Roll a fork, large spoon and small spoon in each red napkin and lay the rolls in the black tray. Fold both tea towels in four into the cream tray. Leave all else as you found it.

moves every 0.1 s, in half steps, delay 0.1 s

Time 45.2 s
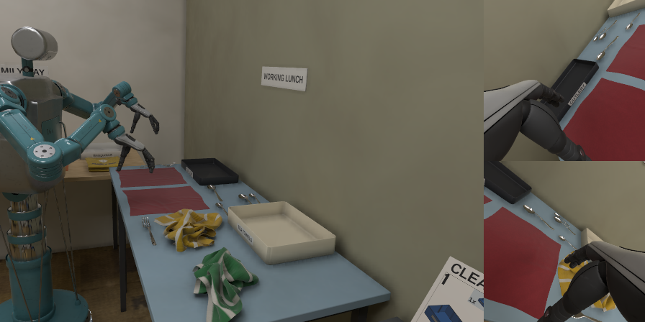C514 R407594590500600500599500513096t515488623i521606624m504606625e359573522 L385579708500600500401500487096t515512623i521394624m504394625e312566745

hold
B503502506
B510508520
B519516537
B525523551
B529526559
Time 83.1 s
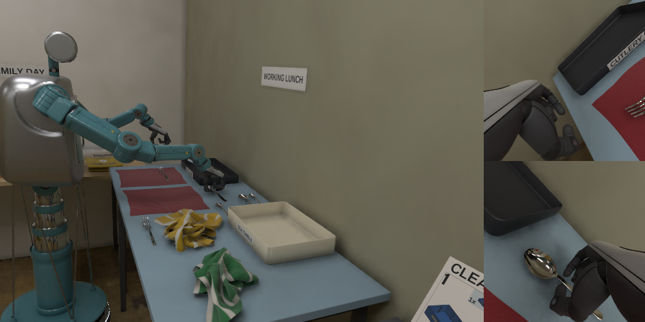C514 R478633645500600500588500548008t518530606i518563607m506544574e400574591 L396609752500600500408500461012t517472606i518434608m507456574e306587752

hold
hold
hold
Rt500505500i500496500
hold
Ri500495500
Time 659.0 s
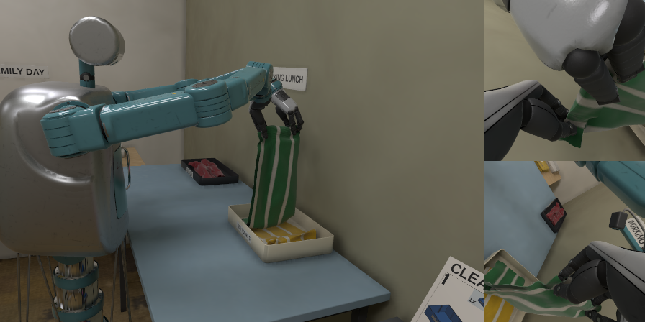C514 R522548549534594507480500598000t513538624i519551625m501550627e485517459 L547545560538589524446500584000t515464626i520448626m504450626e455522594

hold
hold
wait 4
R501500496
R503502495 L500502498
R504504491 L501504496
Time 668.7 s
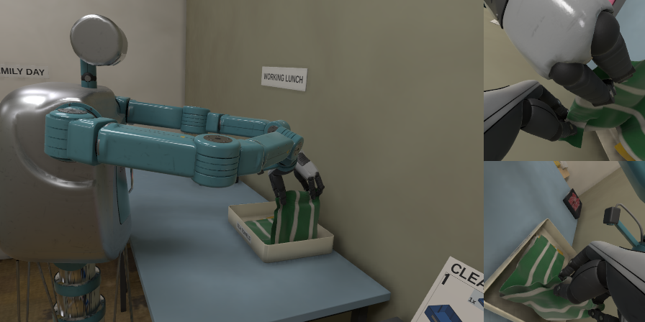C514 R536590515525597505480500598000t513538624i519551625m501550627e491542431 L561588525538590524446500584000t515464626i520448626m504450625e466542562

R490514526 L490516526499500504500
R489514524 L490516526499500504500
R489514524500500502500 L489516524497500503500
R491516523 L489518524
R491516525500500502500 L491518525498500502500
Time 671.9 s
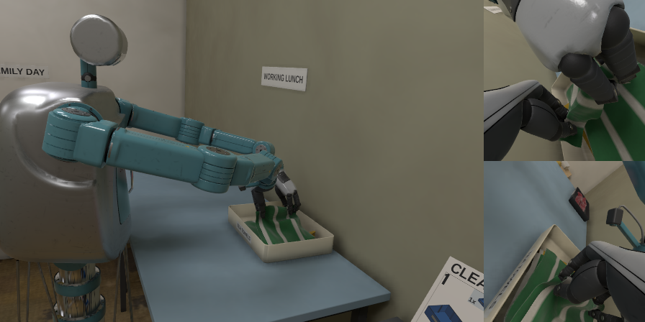C514 R524613542517598505480499598000t513538624i519551625m501550627e489553455 L549613552528594518446500584000t515464626i520448626m504450625e458555586

R492514510500500502500 L491512512
R492512510499500504500 L491512512498500502500
R491510512 L493512513497500503500
R491512512502500502500 L494512511
R492512510 L492512510499500504500
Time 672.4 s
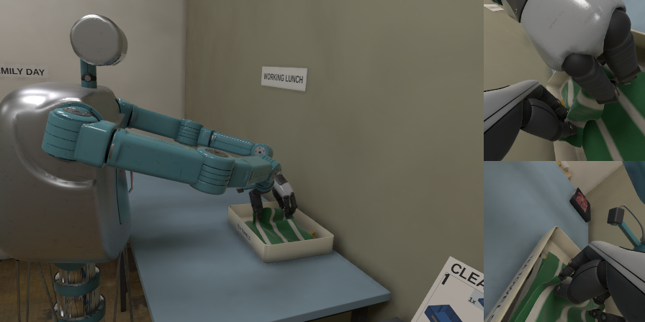C514 R521616545515599505480499598000t513538624i519551625m501550627e487555459 L547616555525595516446500584000t515464626i520448626m504450625e456557588

R492512510502500502500 L492512510
R491512512 L491510512498500502500
R491510512502500502500 L491510512498500502500
R491510512 L491510514
R492512510 L491512512500500502500
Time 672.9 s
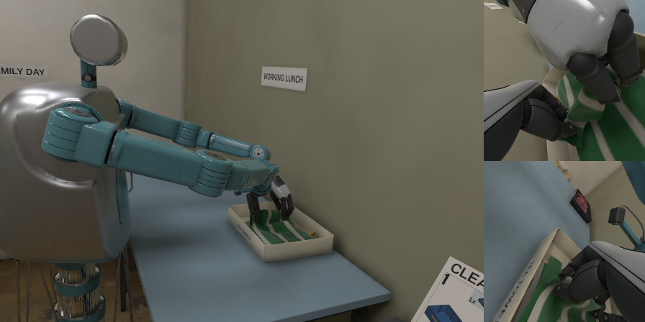C514 R519619548513599506480497598000t513538624i519551625m501550627e486557461 L544619558523596515446500584000t515464626i520448626m504450625e455559590

R492514508500500502500 L492514508497500503500
R493516505502500502500 L495516505
R496516499e500506498 L498516500498500502500
R501516494504500501500e501506494 L499516496496500501500
R504514491 L502516490496500501500
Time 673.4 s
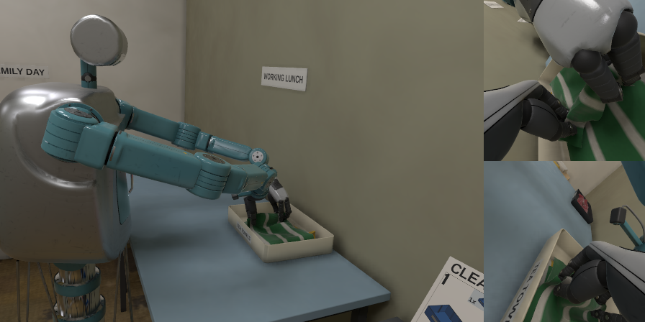C514 R518623549512599507480495598000t513538624i519551625m501550627e485559462 L543623559522597512446501584000t515464626i520448626m504450625e454561590

R505514487502500502500 L505514489
R505512485502500502500 L505512487498500500500
R505512487 L505512489
R501510496502500500500 L501510496496500499500
R499508506 L498506508
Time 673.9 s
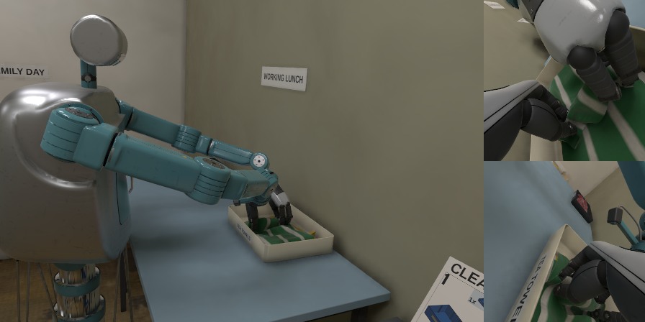C514 R519626546511599509480493598000t513538624i519551625m501550626e485562460 L544626556522597510446503584000t515464626i520448626m504450625e455563586

R495506511 L495504513
R495502513 L495504511498500500500
R496502509 L496502509
R498502508 L498500508
R499500504
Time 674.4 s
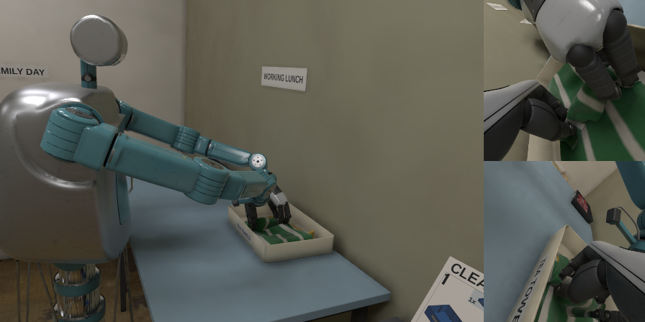C514 R518627548511599509480493598000t513538624i519551625m501550626e484562462 L543627558522597509446505584000t515464626i520448626m504450625e454564588

hold
hold
hold
L500500502
L497500503e498494508
R500502500 L497500505
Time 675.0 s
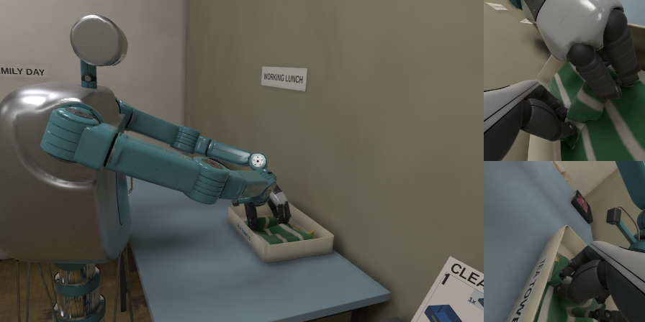C514 R518627548511599509480493598000t513538624i519551625m501550626e484562463 L543627559522597509446505584000t515464626i520448626m504450625e454564588

R500502500502500500500 L496498507
R500502502 L496498509
L495500511
R500502502 L495502513
R500504500502500500500 L494502511
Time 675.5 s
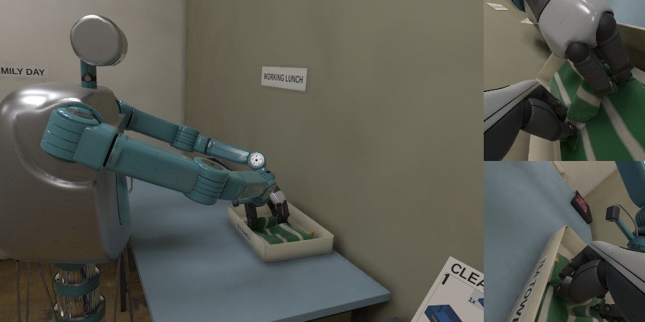C514 R518627549511599510480492598000t513538624i519551625m501550626e484563462 L542626561522597509446505584000t515464626i520448626m504450625e453563591

L494502509
L496504507
L499506506
hold
hold
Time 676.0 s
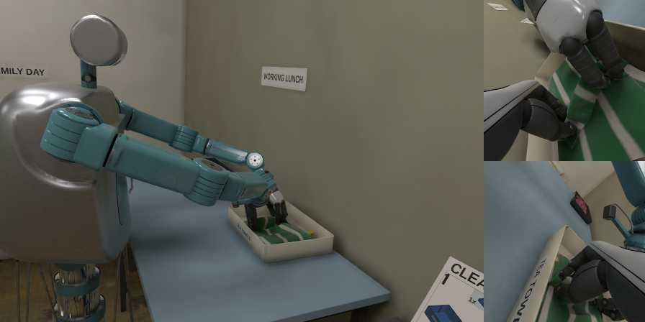C514 R518627549511599511480492598000t513538624i519551625m501550626e484563462 L540627563522597509446505584000t515464626i520448626m504450625e451564593

L500502502
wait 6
R499502504 L499502504
R499502506t504517493i501493496m503496496 L499502506t502478491i499513494m501502497
R498502508t502495499i502513501m501514500 L499502506t500499498i501491501m500487500
R498502508t502477501i501523501m502527500 L499500506t500515499i501480500m500480500
R496502507t501472501i500528501m501527500 L499500506t500520499i501478500m500477500
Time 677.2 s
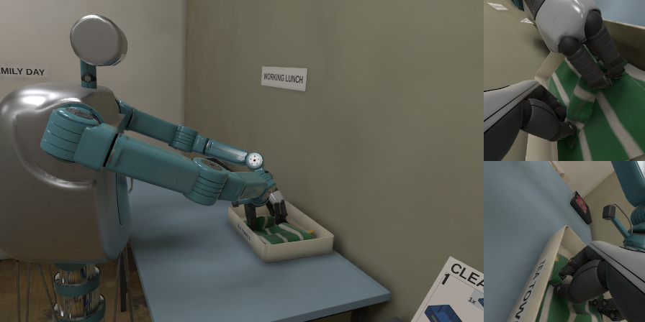C514 R517627550511599511480492598005t515537623i521557625m503557626e483563464 L540627564522597509446505584004t515463624i520444626m504444625e451564594

R497500505i500523499m502520498 L497500505t500519500i501482498
R497500505t500486499i500511499m501510499 L497500505t500509500i500492499m500492500
R499500506t500491499i500503500m500504500 L497500505t500502500i500498499m500498500
R499500506i500499500m500501500 L499500506
R499500506t501496499 L499500506i500501500
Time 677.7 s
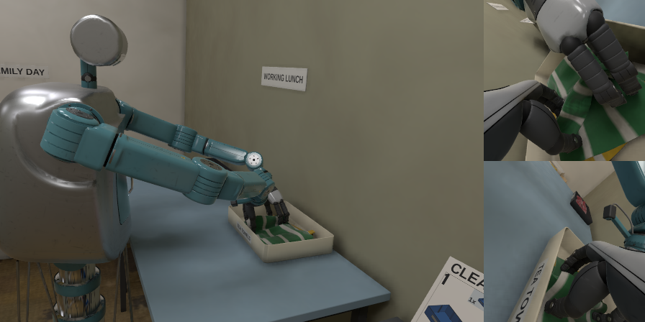C514 R516627551511599511480492598059t515509624i521583625m504583625e483563465 L539627566522597509446505584043t515482624i521424625m504424625e450564595

R499500506t501498500 L497500505
R497500505t501500500 L497500505
R497500505t501502500 L497500505
R496500507 L499500506
R498500508t500503500 L499500506
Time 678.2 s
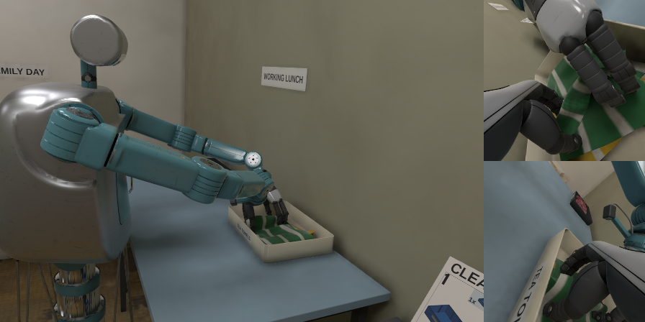C514 R516627553511599511480492598059t516508624i521582625m504582625e482563467 L539627568522597509446505584042t515482624i521425625m504424625e449564596

R499500506t500503501
R497500505t500504501
R497500505
R497500505t500503500
R499500506
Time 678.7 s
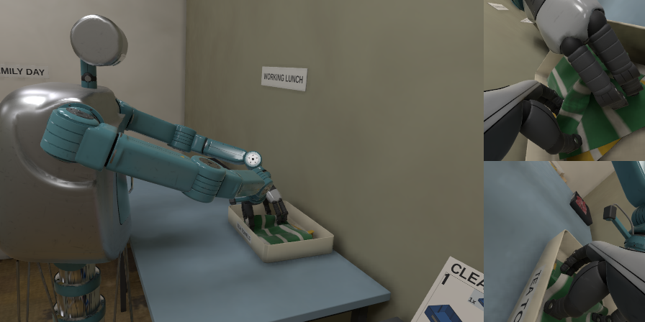C514 R515627554511599511480492598056t516511624i521582625m504582625e482563468 L539627568522597509446505584042t515482624i521425625m504424625e449564596

hold
hold
Rt499501500
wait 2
R500496500 L500496500
R500490500 L498490500
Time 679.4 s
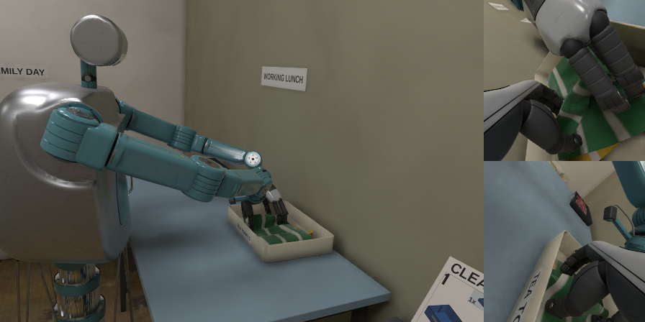C514 R515627555511599511480492598054t515512624i521582625m504582625e481563469 L539627568522597509446505584042t515482624i521425625m504424625e449564596

R500482500 L498482502
R500476500t500499500 L498478502502500500500
R500468500502502502500 L500470502
R503464497 L498464502502500500500
R504462493504500501500 L495462503502500500500
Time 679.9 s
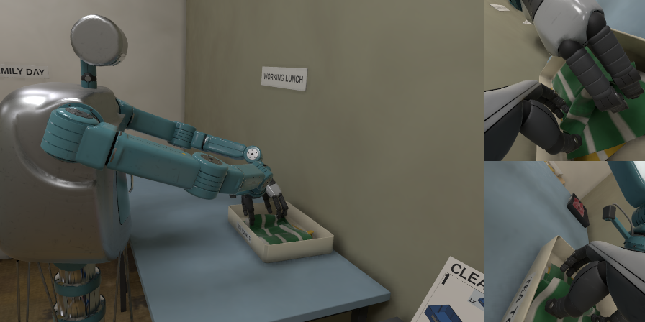C514 R515621555510599511481491598055t515512624i521582625m504582625e483561467 L538621568522597510446504584042t515482624i521425625m504424625e449562599

R505462489e516480473 L494464507e498474518
R505464485504500499500e517478471 L494464507502500502500
R506466483506500501500 L494466509503500503500
R509468479506500501500 L490466510
R509468477504500501500 L489466514504500501500
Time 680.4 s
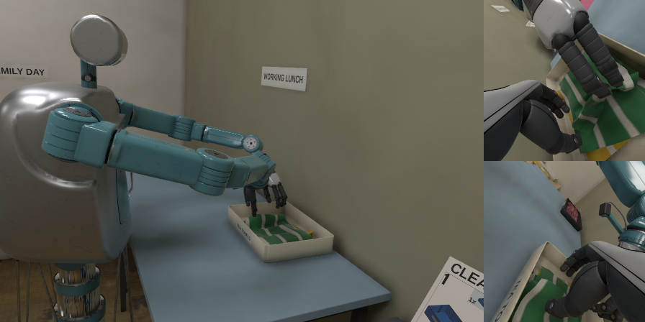C514 R517611551510598515481487597055t515512624i521582625m504582625e487556460 L537612570521597512446501584042t515482624i521425625m504424625e448555603

R509468477506500501500 L486470515503500503500
R509470475506500501500 L486472515503500503500
R512474474506500501500 L484474517503500503500
R512474472506500501500 L482474518503500505500
R513476470505500503500 L479476520503500505500
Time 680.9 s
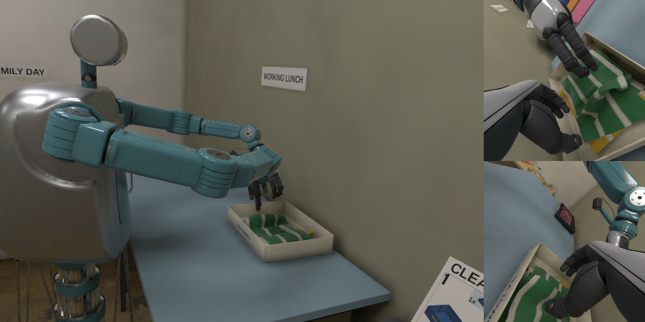C514 R520603544509597521481481596055t515512624i521582625m504582625e490554449 L532603575518597515446497584042t515482624i521425625m504424625e444550609

R513478470505500503500 L479478520503500503500
R513482468506500501500 L477482522503500503500
R513482468506500501500 L478484524503500503500
R512486472506500501500 L479488520
R509488477e501494476 L484490517502500502500
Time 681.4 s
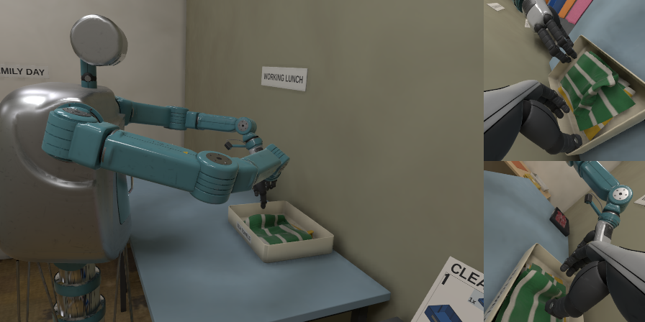C514 R523598537508596525481476595055t515512624i521582625m504582625e490554442 L527599580516597518446493584042t515482624i521425625m504424625e441548613

R508494481502500500500e502494482 L487494513501500504500
R507494487502500500500 L490496510
R504498493
hold
hold
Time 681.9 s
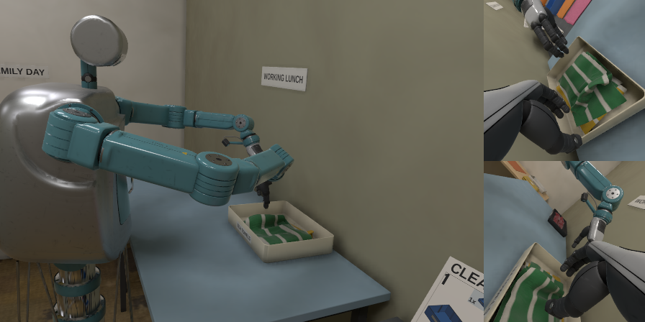C514 R524597534507596527481475595055t515512624i521582625m504582625e490553438 L524598583515597518446492584042t515482624i521425625m504424625e438547616

hold
R499498494 L502500492t500502500i500498500m500498500
R497496485 L502500482498502502500
R495494476 L503502470495504503500
R495494468 L502506462493506503500
R493494459 L502514451491506504500
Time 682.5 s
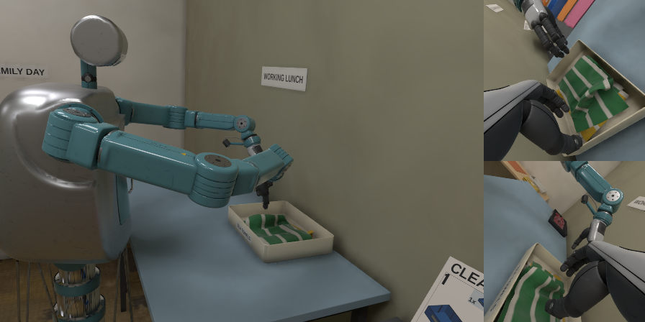C514 R523596530507596527481475595055t515512624i521582625m504582625e490553435 L524598578513598516448493585045t515483624i521423625m504423625e440547614

R490492453 L504520446489508504500e521510478
R488492450 L506526444489510506500
R489492448 L506530446489508506500
R491492449 L504540452491506504500
R490490451 L503544460
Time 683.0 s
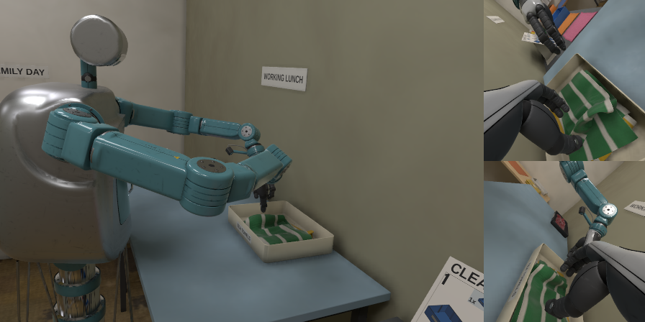C514 R521593517508596527481475595055t515512624i521582625m504582625e488553423 L525605564510599506454499589046t515483624i521423625m504422625e445551608

R491492457e488490461 L503544470
R491494465 L502540480
R495494474 L501534488
R496498483 L500524492
R498498489 L501512496
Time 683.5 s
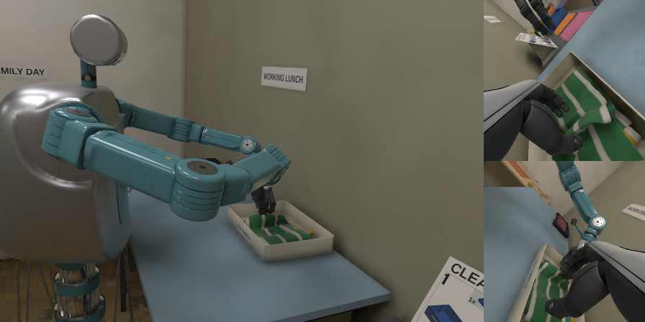C514 R519592508508596527481475595055t515512624i521582625m504582625e485551413 L526615558510599504455500589046t515483624i521423625m504422625e447557603

L500504500
hold
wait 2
L500508500
L500516500
L500526500
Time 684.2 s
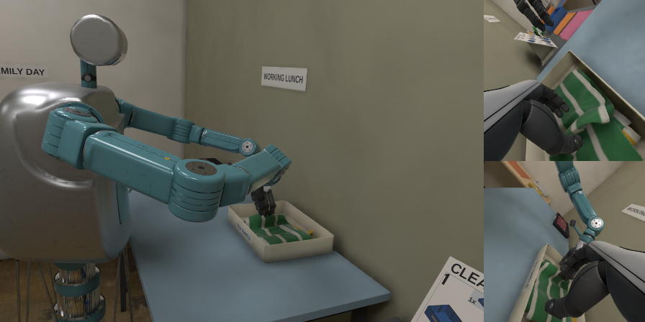C514 R519591507507596527481475595055t515512624i521582625m504582625e485551412 L526616558510599505455500589046t515483624i521423625m504422625e447558603

L500530502
L500530502
L500522502
hold
hold
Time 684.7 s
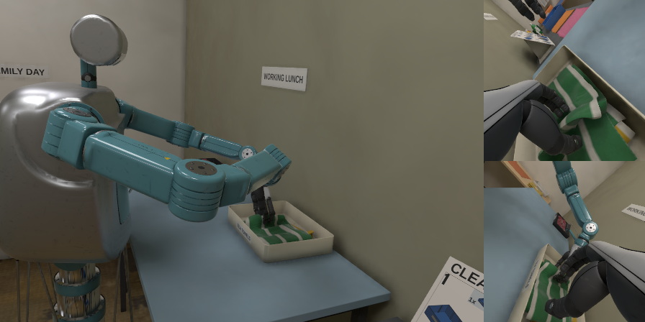C514 R519591507507596527481475595055t515512624i521582625m504582625e485551412 L526623558510599504455500589046t515483624i521423625m504422625e447561601

L500500500
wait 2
Lt500495500i500504500m500505500
hold
Lt500495500i500504500
Lt500496500i500504500m500505500
Lt500496500i500504500
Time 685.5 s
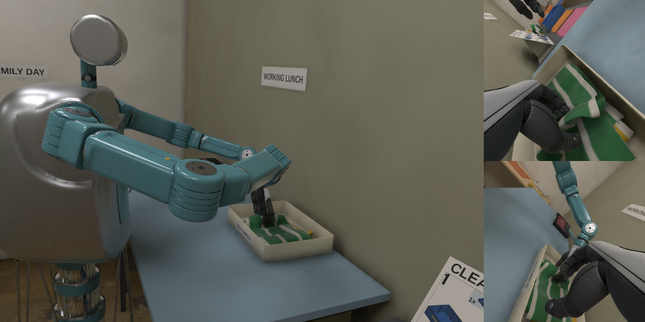C514 R519591507507596527481475595055t515512624i521582625m504582625e485551412 L526624558510599505455500589037t515479624i521427625m504427625e447562601

Li500504500m500505500
Lt500496500i500504500m500505500
Lt500496500i500504500m500505500
Li500504500m500505500
Lt500496500i500504500m500505500
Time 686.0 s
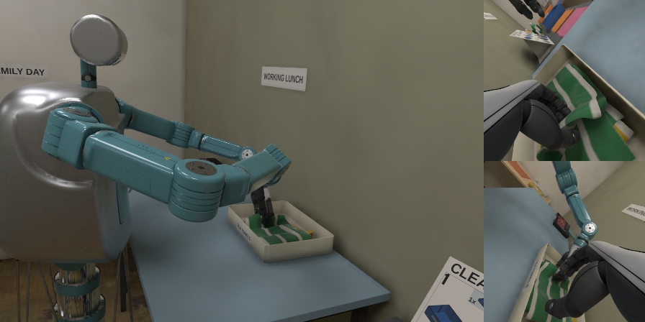C514 R519591507507596527481475595055t515512624i521582625m504582625e485551412 L526624558510599505455500589025t516474624i521433625m504434625e447561601

Lt500496500i500504500m500505500
Lt500496500i500504500m500505500
Lt499496500i500504500m500505500
Lt499496500i500504500m500505500
Lt500496500i500504500m500505500
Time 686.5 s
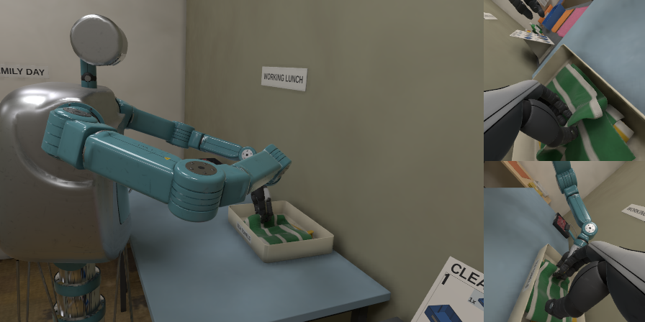C514 R519591507507596527481475595055t515512624i521582625m504582625e485551412 L526624558510599505455500589013t516468624i521439625m504442625e447561601

Lt500496500i500505500m500505500
Lt500495500i500505500m500505500
Lt500495500i500505500m500505500
Lt500495500i500506500m500506500
Lt500494499i500506499
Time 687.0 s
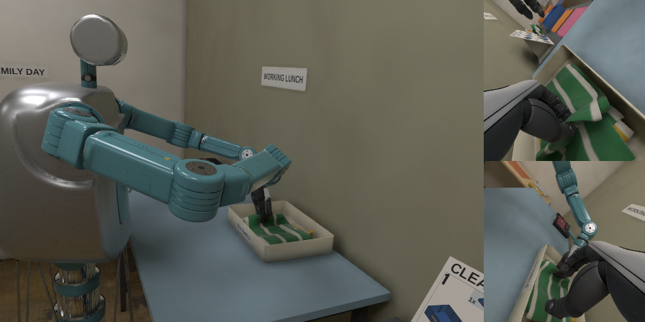C514 R519591507507596527481475595055t515512624i521582625m504582625e485551412 L526624558510599505455500589003t515464625i521444626m504448626e447561601

Lt500497499i500508498
Lt501490497m501505497
Lt502480493i498512495m501508495
Lt503471488i498517492m501511493
Lt504469487i498519491m501512493
